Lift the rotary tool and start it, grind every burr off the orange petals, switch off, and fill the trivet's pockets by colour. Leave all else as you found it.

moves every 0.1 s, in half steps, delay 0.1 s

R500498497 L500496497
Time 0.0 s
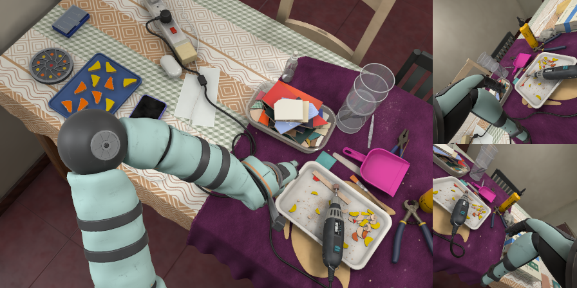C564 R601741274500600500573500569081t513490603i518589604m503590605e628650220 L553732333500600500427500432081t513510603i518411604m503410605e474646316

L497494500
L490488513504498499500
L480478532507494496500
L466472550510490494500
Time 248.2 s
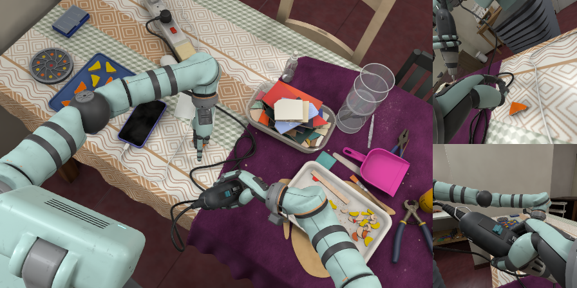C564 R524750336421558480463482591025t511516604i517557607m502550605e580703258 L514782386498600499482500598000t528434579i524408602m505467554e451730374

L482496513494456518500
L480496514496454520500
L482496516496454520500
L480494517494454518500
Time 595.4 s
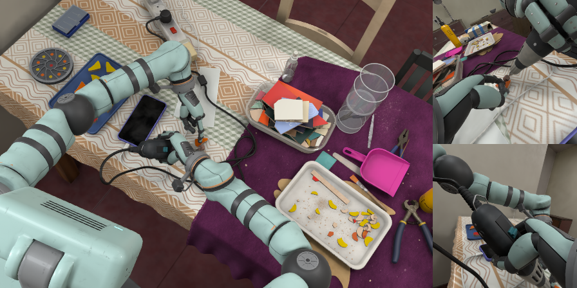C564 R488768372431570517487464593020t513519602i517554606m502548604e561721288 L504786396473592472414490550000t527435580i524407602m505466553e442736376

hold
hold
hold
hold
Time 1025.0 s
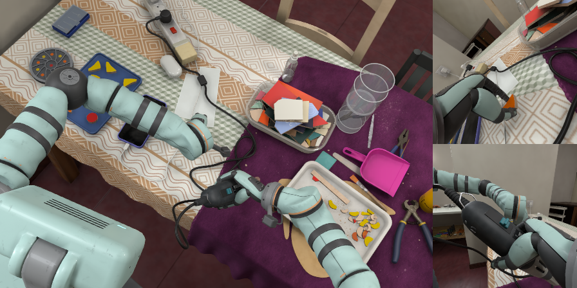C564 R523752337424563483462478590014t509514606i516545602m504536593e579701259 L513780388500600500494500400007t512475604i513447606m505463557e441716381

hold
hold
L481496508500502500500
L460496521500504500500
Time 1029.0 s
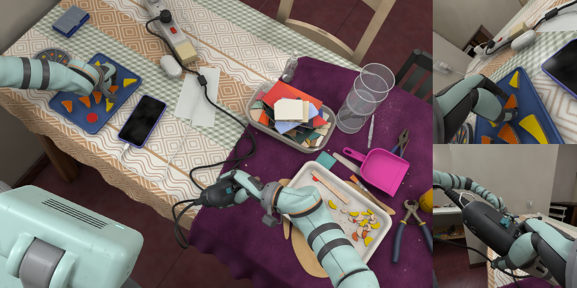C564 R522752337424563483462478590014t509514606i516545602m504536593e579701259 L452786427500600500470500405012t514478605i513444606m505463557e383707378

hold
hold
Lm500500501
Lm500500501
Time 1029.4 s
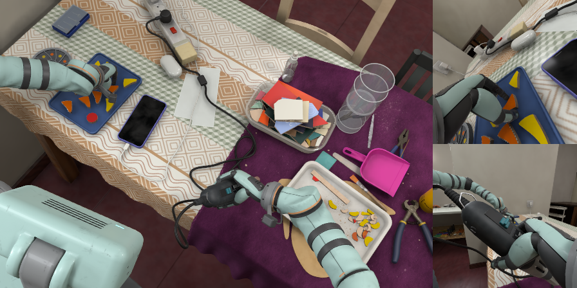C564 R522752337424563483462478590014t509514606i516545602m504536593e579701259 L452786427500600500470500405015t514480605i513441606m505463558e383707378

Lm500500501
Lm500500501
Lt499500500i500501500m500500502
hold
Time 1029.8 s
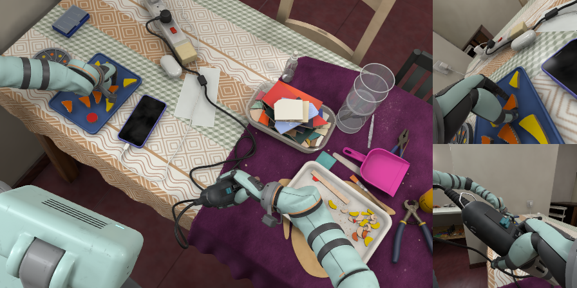C564 R522752337424563483462478590014t509514606i516545602m504536593e579701259 L452786427500600500470500405015t514480605i513441606m505463559e383707378

hold
L499484498
L499470498
L499458496m500500501
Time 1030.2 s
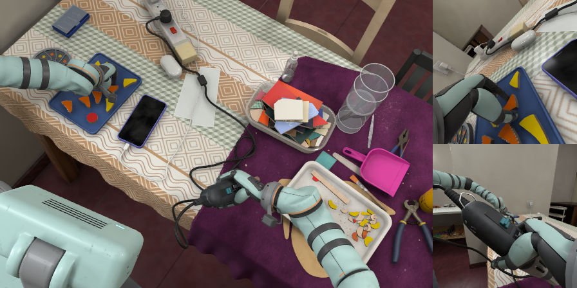C564 R522752337424563483462478590014t509514606i516545602m504536593e579701259 L452784427500600500470500405015t513480605i513442606m505463561e383705378

L499454496
L500468497t500499500
hold
hold
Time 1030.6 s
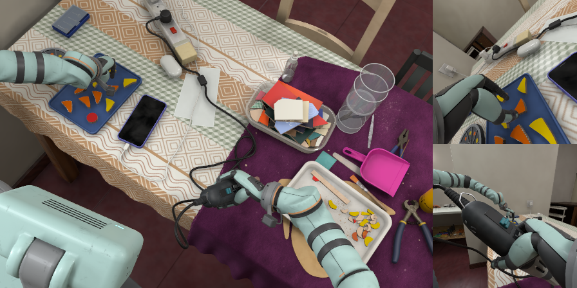C564 R522752337424563483462478590014t509514606i516545602m504536593e579701259 L452777427500600500470500405014t513480605i513442606m505463562e381702377

hold
hold
hold
hold
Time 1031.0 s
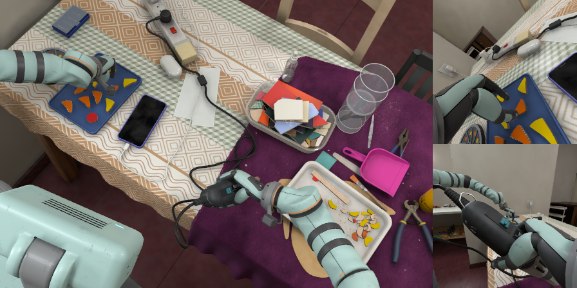C564 R522752337424563483462478590014t509514606i516545602m504536593e579701259 L452778427500600500470500405014t513479605i513442606m505463562e381703377

hold
L495496494502510499500t500501500i500499500
L489496491502522499500
L483496486500536500500
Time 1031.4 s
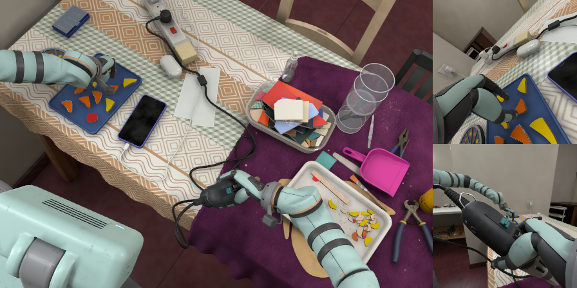C564 R522752337424563483462478590014t509514606i516545602m504536593e579701259 L451778426500600500467500406014t513479605i513442606m505463562e381702377

L477496483500550500500
L473498481500556500500
L473498481500556500500
L481496487500544500500
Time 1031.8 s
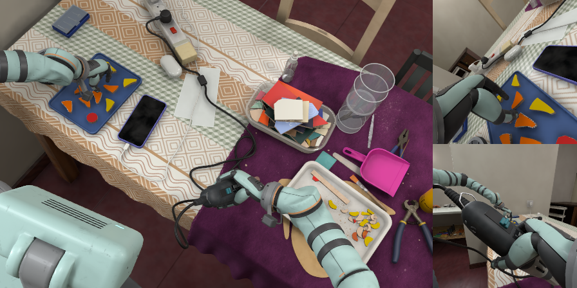C564 R522752337424563483462478590014t509514606i516545602m504536593e579701259 L447778423500600500437500422015t513480605i513441606m505463562e375699373

L488496492500528500500
L494498492500514500500
L498498494
hold
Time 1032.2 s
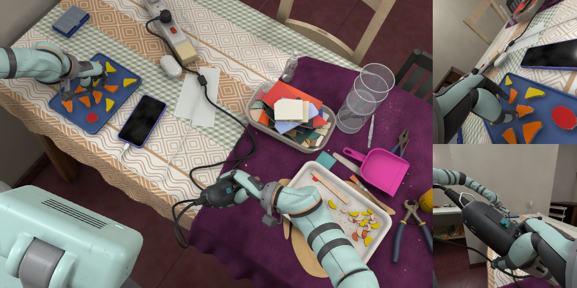C564 R522752337424563483462478590014t509514606i516545602m504536593e579701259 L444778422500600500421500439015t513480605i513441606m505463562e373697371

hold
L499508496
L499520496
L499526496
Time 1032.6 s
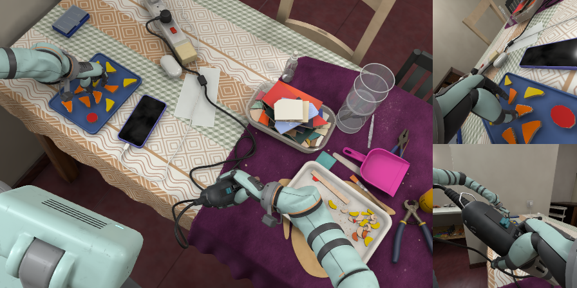C564 R522752337424563483462478590014t509514606i516545602m504536593e579701259 L444780421500600500421500439015t513480605i513441606m505463562e373698372

L499526496501498502500
L500520494
L500510497
L500502497
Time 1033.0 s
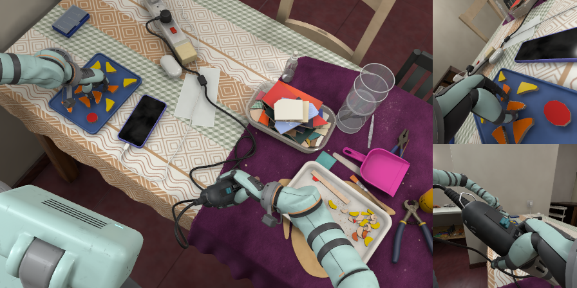C564 R522752337424563483462478590014t509514606i516545602m504536593e579701259 L444785421500600500421500438015t513480605i513441606m505463562e374700373

hold
hold
hold
Lt500493500i500507500
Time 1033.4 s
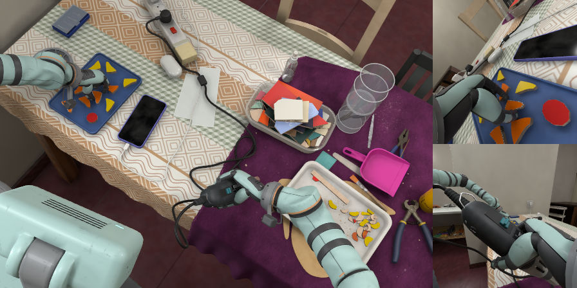C564 R522752337424563483462478590014t509514606i516545602m504536593e579701259 L444786421500600500421500438015t513480605i513441606m505463562e374701373

hold
Lt500493499i500507499
Lt500496498
Lt500494498i501507498m500500498
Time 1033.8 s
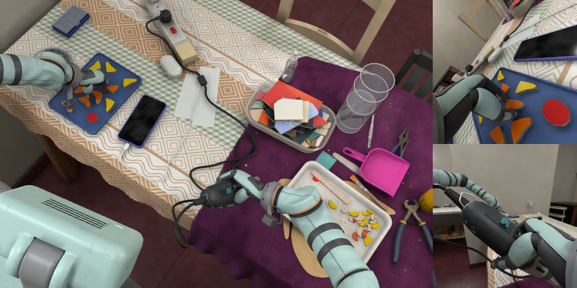C564 R522752337424563483462478590014t509514606i516545602m504536593e579701259 L444786421500600500421500438010t513477605i513445606m505463562e374701373

Lm500500497
hold
Lm500500497
hold
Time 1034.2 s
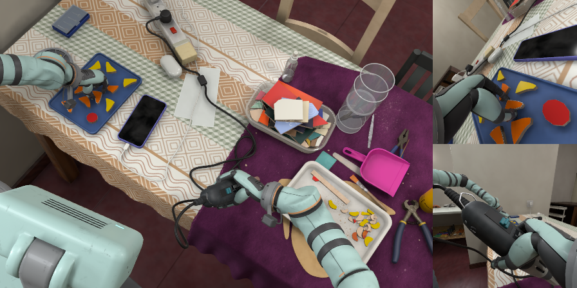C564 R522752337424563483462478590014t509514606i516545602m504536593e579701259 L444786421500600500421500438010t513477605i513446606m506463559e374701373

hold
hold
hold
hold
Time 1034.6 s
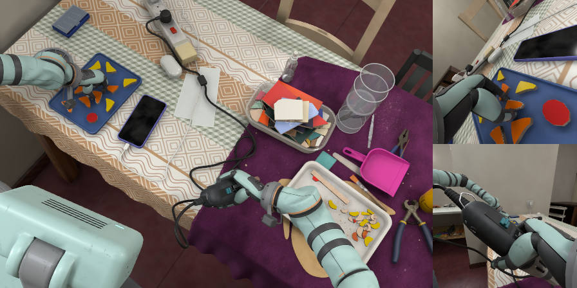C564 R522752337424563483462478590014t509514606i516545602m504536593e579701259 L444786421500600500421500438010t513477605i513446606m506463558e374701373

hold
L499486496
L499476496
L500464497
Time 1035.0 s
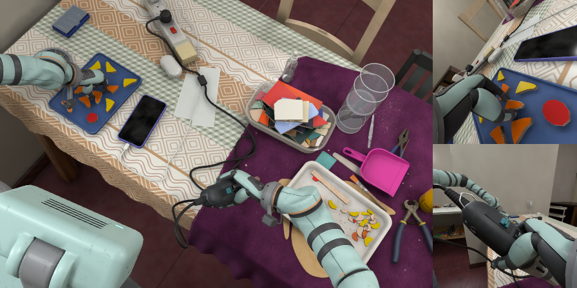C564 R522752337424563483462478590014t509514606i516545602m504536593e579701259 L444785421500600500421500438010t513477605i513446606m506463557e374700372

L500458497
L500470497
hold
hold
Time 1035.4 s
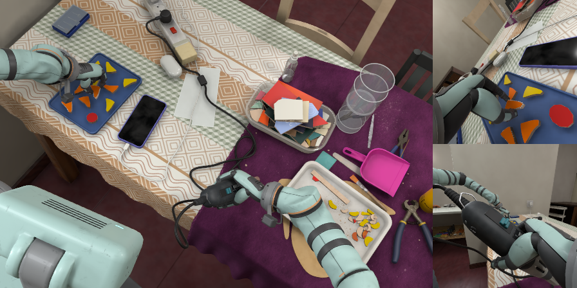C564 R522752337424563483462478590014t509514606i516545602m504536593e579701259 L444779421500600500421500438010t513477605i513446606m506463557e373697371

hold
L517496489500504500500
L537496479500508500500e520508514
L564496467500512500500e532510523
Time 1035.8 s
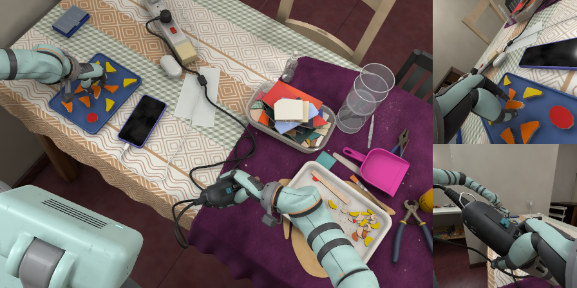C564 R522752337424563483462478590014t509514606i516545602m504536593e579701259 L445779420500600500421500439010t513477605i513446606m506463557e373697371

L584496457500514500500
L595496451500516500500
L599498450500518500500
L599498450502518499500
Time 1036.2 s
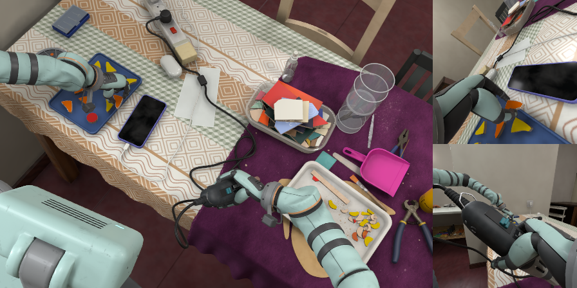C564 R522752337424563483462478590014t509514606i516545602m504536593e579701259 L462779412499600500415499448010t513477605i513446606m506463557e381701376

L598496448500518497500
L598496448499518498500
L599496450500518500500
L599496450502518499500e585520520
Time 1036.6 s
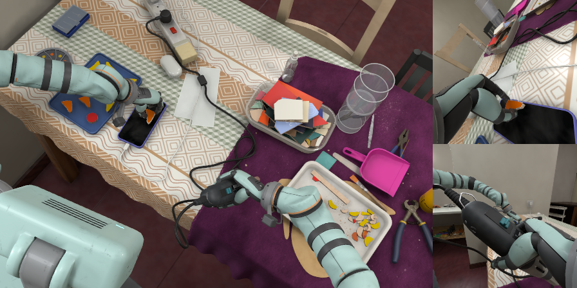C564 R522752337424563483462478590014t509514606i516545602m504536593e579701259 L487779400500600500408500462010t513477605i513446606m506463557e399709384

L596498450502518499500
L593500452500518500500
L586502456499516498500
L559512468500512497500
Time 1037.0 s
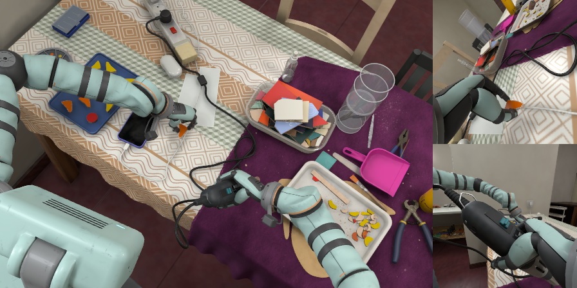C564 R522752337424563483462478590014t509514606i516545602m504536593e579701259 L508780390499600500403499475010t513477605i513446606m506463557e417712386

L533524480502506499500
L513526491
L502522496
L496514498
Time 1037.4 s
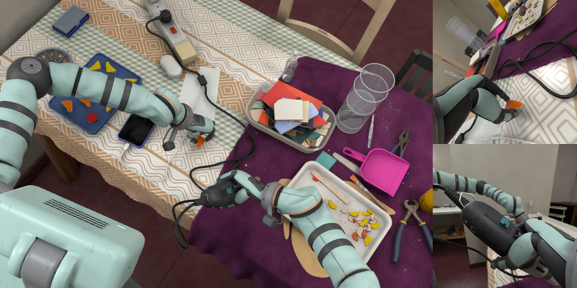C564 R522752337424563483462478590014t509514606i516545602m504536593e579701259 L515784387500600500402500479010t513477605i513446606m506463557e422716385

L496506498
L499500498
hold
hold
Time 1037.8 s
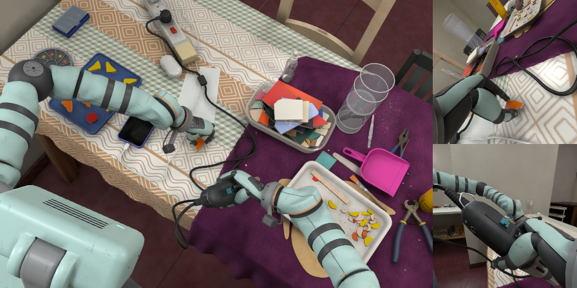C564 R522752337424563483462478590014t509514606i516545602m504536593e579701259 L515787387500600500402500479010t513477605i513446606m506463557e422718385

Lt501494499m500500499
hold
L497496497500502500500
L496496498
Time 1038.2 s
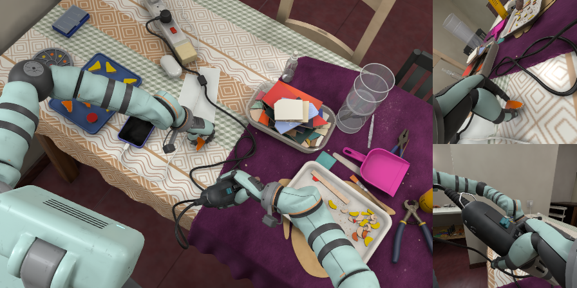C564 R522752337424563483462478590014t509514606i516545602m504536593e579701259 L515787387500600500402500479010t513477605i513446606m506463557e422718385

L496496498500500500500
hold
hold
Lt501495499i500504499
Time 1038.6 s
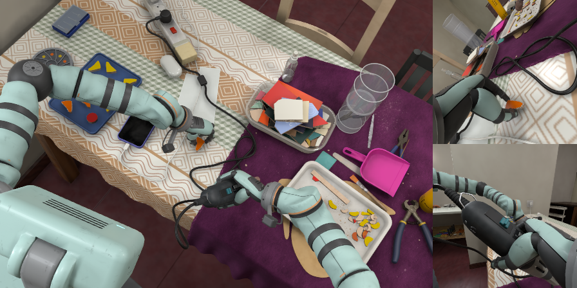C564 R522752337424563483462478590014t509514606i516545602m504536593e579701259 L515787387500600500402500479010t513477605i513446606m506463557e422718385

Lt500498500i500501500
Lt500501500i500499500
Lt500501500i500499500
Lt500502500i500498500
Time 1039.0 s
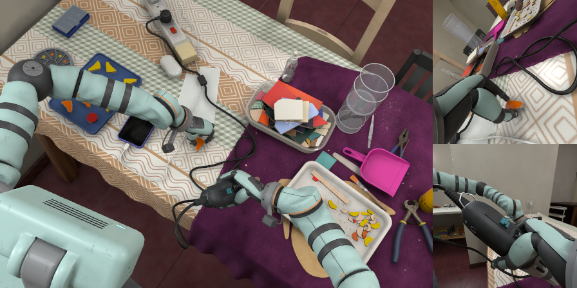C564 R522752337424563483462478590014t509514606i516545602m504536593e579701259 L515787387500600500402500479012t513478605i513444606m506463557e422718385

Lt500503500i500498500
Lt500504500i500495500m500500501
Lt500502499i500497499m500500502
Lm500500504
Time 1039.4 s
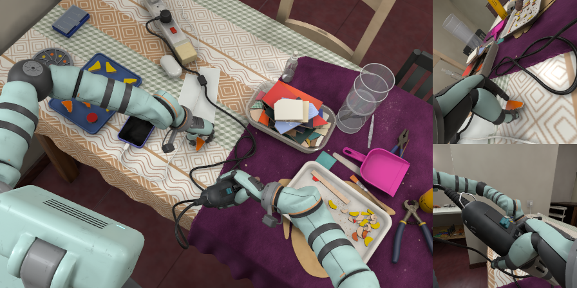C564 R522752337424563483462478590014t509514606i516545602m504536593e579701259 L515787387500600500402500479016t513481605i513442606m506463557e422718385

Lm500500504
hold
Lm500500502
hold
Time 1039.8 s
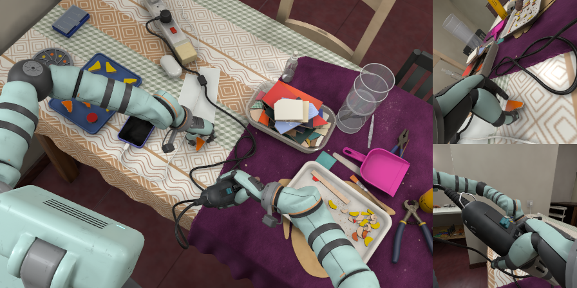C564 R522752337424563483462478590014t509514606i516545602m504536593e579701259 L515787387500600500402500479017t513481604i513440605m506463561e422718385

hold
L499488498
L499478498
L497474497
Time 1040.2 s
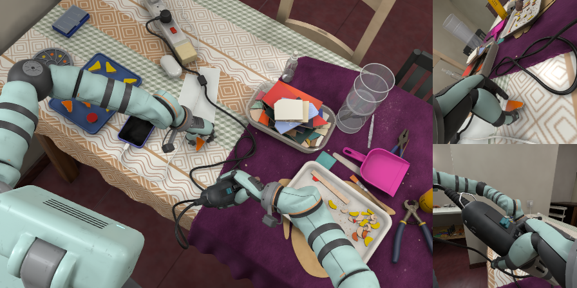C564 R522752337424563483462478590014t509514606i516545602m504536593e579701259 L515785387500600500402500479017t513481604i513440605m506463562e422717385

L497474497
L500482497
hold
hold
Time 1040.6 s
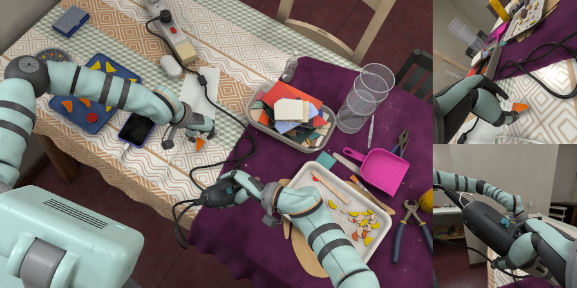C564 R522752337424563483462478590014t509514606i516545602m504536593e579701259 L515782387500600500402500479017t513481604i513440605m506463562e421715385

hold
Lt502499501i500498501m500500501
Lt520490499i500487500m499499512
Lt538472490i503461492m498480536
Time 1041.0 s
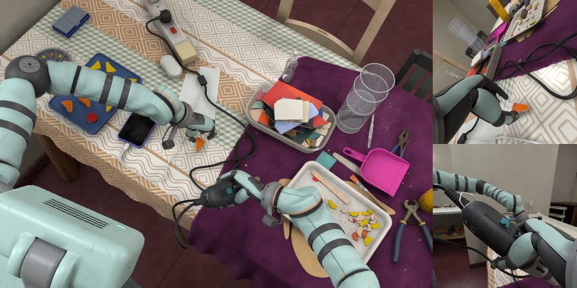C564 R522752337424563483462478590014t509514606i516545602m504536593e579701259 L515782387500600500402500479017t515481605i513438606m506463563e421715385

Lt540456476i506450483m497437539
Lt522448464i507457478m499412510
Lt497455466i507479485m500428487
Lt489473479i504493493
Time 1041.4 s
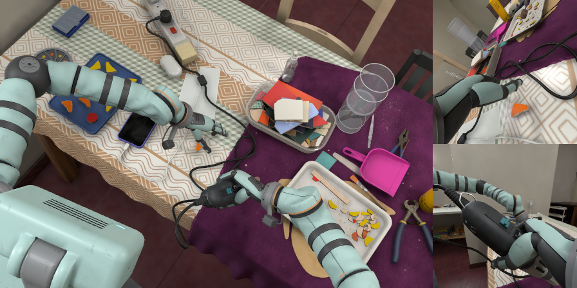C564 R522752337424563483462478590014t509514606i516545602m504536593e579701259 L515782387500600500402500479031t561433577i519386589m503391601e421715385

Lt493490492i503496495m501495495
Lt496500502i502501500m500521513
Lt493508510i502511508m500566514
Lt487513514i503515511m501586481
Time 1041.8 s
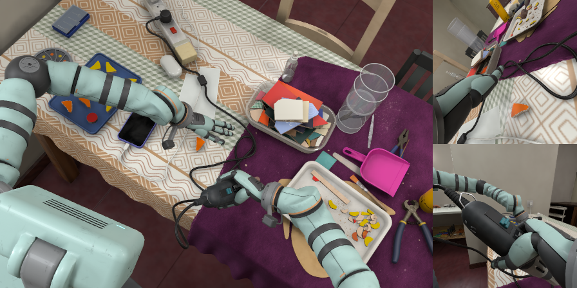C564 R522752337424563483462478590014t509514606i516545602m504536593e579701259 L515782387500600500402500479017t549416566i522386589m503387598e421715385

Lt481516511i502518510m501566451
Lt483512508i501511505
Lt491506502i500505502
Li500504501m500500493
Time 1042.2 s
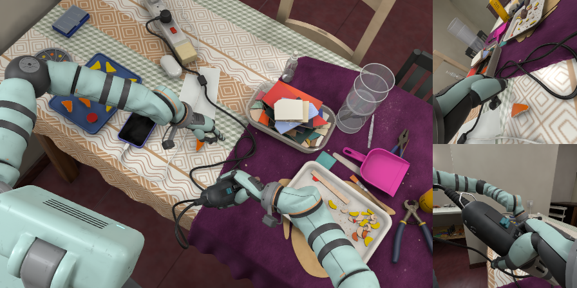C564 R522752337424563483462478590014t509514606i516545602m504536593e579701259 L515782387500600500402500479000t529432580i524409603m504466558e421715385

Lt500502500i500498498
L494496500498502501500t500501500i500497498
L491496502494508502500t500501500
L484498509490518506500t499501499i501496498
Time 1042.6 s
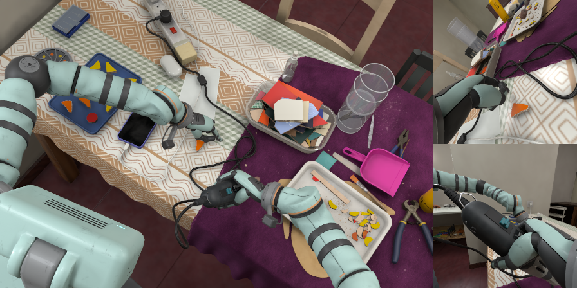C564 R522752337424563483462478590014t509514606i516545602m504536593e579701259 L514782387500600500402500480000t528434580i524411604m504466554e421715385

L477498517482530510500
L473496520476538512500
L468494522472544513500
L469494519471546512500
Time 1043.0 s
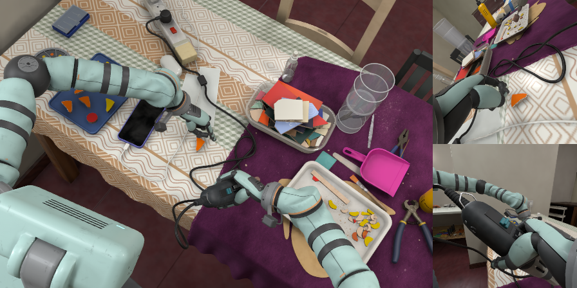C564 R522752337424563483462478590014t509514606i516545602m504536593e579701259 L510782390491599488400491501000t527435579i524411604m504467554e421715385

L469494516472544510500
L475494514477536509500
L482494507485526507500i500497498
L488496502491516505500i500497498e533520490
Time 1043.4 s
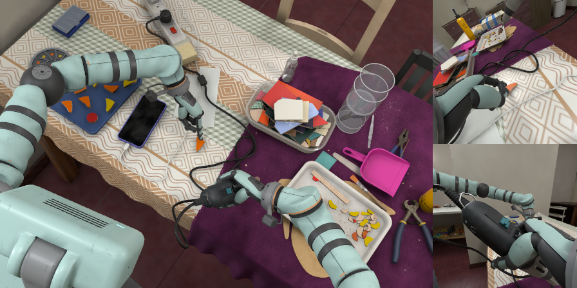C564 R522752337424563483462478590014t509514606i516545602m504536593e579701259 L503781394477594473407487534000t527435579i524411604m504467554e429721384

Li500497498
Li500497498
Li500496498
hold
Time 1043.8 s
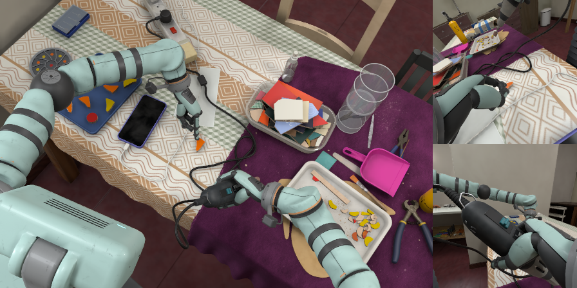C564 R522752337424563483462478590014t509514606i516545602m504536593e579701259 L502781395473592471410487541000t527435579i524411604m504467554e432723383

hold
Li501497498
Li501497498
Li501497498
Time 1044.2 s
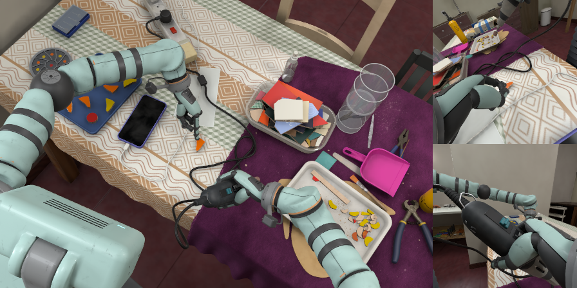C564 R522752337424563483462478590014t509514606i516545602m504536593e579701259 L502781395473592471410487541000t527435579i524411604m504467554e432723383

R497494500 L497500497i500497498
R491496505500502500500 L499508496501496502500i500497498
R483500511502506499500 L500514494501494502500i500497498
R473502518503508500500 L499516496i501496498
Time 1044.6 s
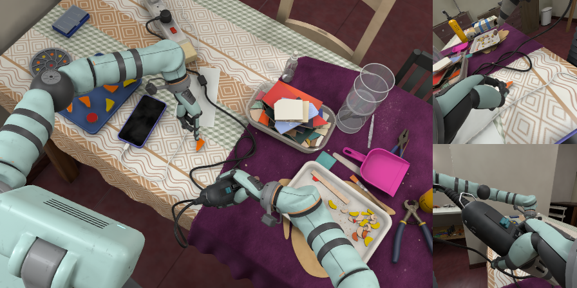C564 R522752338424563484462478590014t509514606i516545602m504536593e579701260 L502783395473592471409486540000t527435579i524411604m504467554e432724383

R467502523503510503500 L499514496500498500500
R465504527503512503500 L500512497
R465504527503512500500 L497512497i500497498
R465504527503512500500 L497514497i499497498
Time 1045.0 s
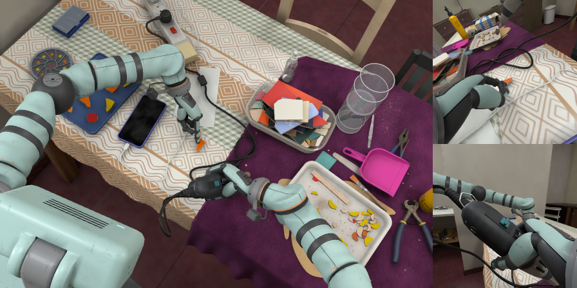C564 R515754343422562490469476592014t509514606i516545602m504536593e578705263 L502786394474592470409486538000t527435579i525410604m504467554e433725382

R464506528504512502500 L497514497i498498498
R465506530504512502500 Li497499498
R465504530503510503500 Li496501498
R465504530503510503500 Li495503499
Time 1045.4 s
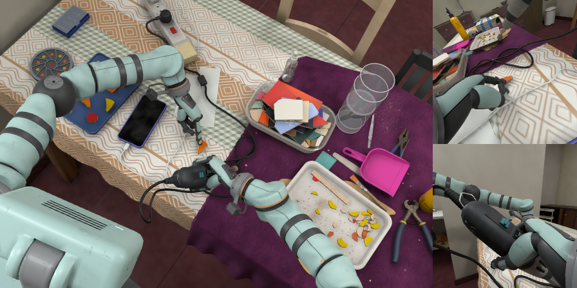C564 R507756350420561498477473594014t509514606i516545602m504536593e576709268 L503787394475592469408488538000t527435579i529403601m504467554e433727382

R465504527504512502500 Li494506501
R465504527503512500500 Li493510503
R465504527503512500500 Li493509504
R467504526503512503500 Li492509504
